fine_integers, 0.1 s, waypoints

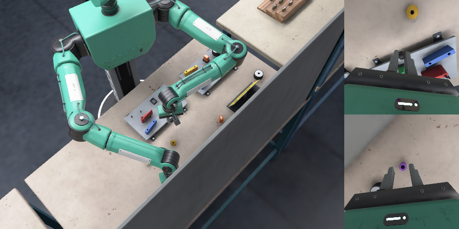R 795 -101 927, 28 -5 -96, -24 -97 -1, 36. L 491 42 940, -1 0 -100, -32 -95 0, 15. Camera 1210 -255 2420, -44 19 -88, 48 87 -6
79458,-10090,92674,30674,-3773,4416,3553,49053,4179,93980,30985,-5119,-111,1468

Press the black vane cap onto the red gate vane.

79460,-10135,92632,30670,-3759,4483,3553,44223,-2271,96192,28426,-13388,-141,0
